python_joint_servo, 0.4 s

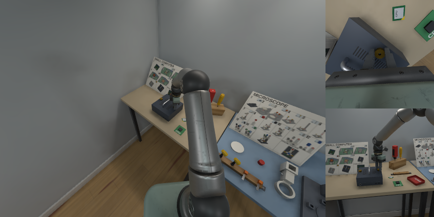R joints -1 47 -2 81 2 52 92, 652 -4 90, 0 0 -100, -100 7 0, 23. Torso joints 588. Head -5 46. Camera 13 144 740, 69 -6 -72, -8 -100 0
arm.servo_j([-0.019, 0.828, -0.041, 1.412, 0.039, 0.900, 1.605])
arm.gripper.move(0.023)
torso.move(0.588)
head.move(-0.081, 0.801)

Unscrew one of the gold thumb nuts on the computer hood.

arm.servo_j([0.140, 0.839, 0.206, 1.410, -0.182, 0.910, 0.798])
arm.gripper.move(0.000)
